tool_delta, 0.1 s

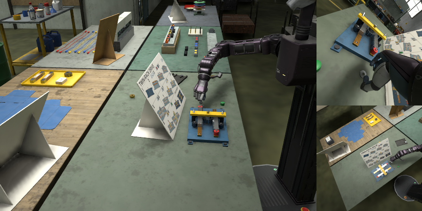R 221 714 1397, -1 100 -3, -39 -3 -92, 20, tips 14 17 91, 14 62 92, 5 37 63, -9 34 55, -18 33 49. Base. Camera 739, -1 46 89, 100 2 0

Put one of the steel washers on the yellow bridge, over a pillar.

R500499518500500500494t500505500i500494500m500500500r500500500l500500500 B500500500
